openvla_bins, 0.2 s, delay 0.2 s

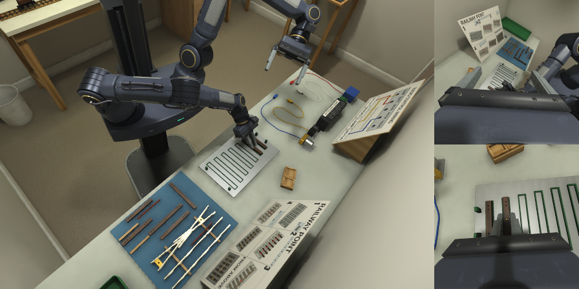R 165 0 1193, 40 80 44, -68 58 -44, 15. L 234 -250 916, -40 92 -1, -91 -40 -6, 110. Base. Camera 1015, 7 -55 -83

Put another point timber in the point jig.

128 127 126 128 128 128 55 128 128 128 128 128 128 255 128 128 128
